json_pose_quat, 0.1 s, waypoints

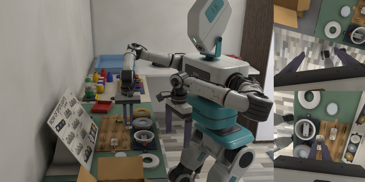R 473 -120 104, -1 0 -100, 92 -39 -1, 16. L 388 209 169, 0 0 -100, 0 -100 0, 128. Base. Camera 980 1077 778, -39 -85 -36, -90 43 -1
{"right": {"position": [0.473, -0.120, 0.104], "rotation": [0.003, -0.833, -0.553, 0.001], "gripper": 0.016}, "left": {"position": [0.388, 0.209, 0.169], "rotation": [0.001, 1.000, 0.001, 0.000], "gripper": 0.128}, "base": [0.000, 0.000, 0.000]}

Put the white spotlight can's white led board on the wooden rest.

{"right": {"position": [0.488, -0.137, 0.052], "rotation": [0.003, -0.835, -0.550, -0.004], "gripper": 0.013}, "left": {"position": [0.387, 0.210, 0.169]}}
